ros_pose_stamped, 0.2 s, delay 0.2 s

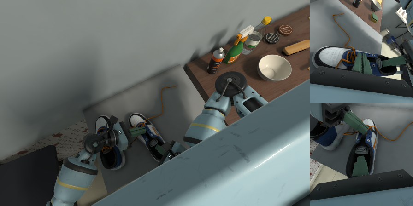R 362 -8 89, 65 25 -72, 35 -93 0, 0. L 467 5 96, -22 -80 -56, -94 2 34, 2. Base. Camera 307 -37 744, 33 -11 -94, -59 -80 -11
right_pose: {position: {x: 0.3625, y: -0.0078, z: 0.0893}, orientation: {x: -0.912, y: -0.167, z: -0.369, w: 0.068}}
right_gripper: {position: 0.0000}
left_pose: {position: {x: 0.4673, y: 0.0048, z: 0.0957}, orientation: {x: 0.670, y: -0.576, z: 0.200, w: 0.423}}
left_gripper: {position: 0.0025}
base: {forward: 0.0000, left: 0.0000, turn_left: 0.000}

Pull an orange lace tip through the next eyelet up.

right_pose: {position: {x: 0.3623, y: -0.0079, z: 0.0892}, orientation: {x: -0.912, y: -0.167, z: -0.368, w: 0.068}}
left_pose: {position: {x: 0.4659, y: 0.0002, z: 0.0957}, orientation: {x: 0.688, y: -0.619, z: 0.118, w: 0.361}}
left_gripper: {position: 0.0000}
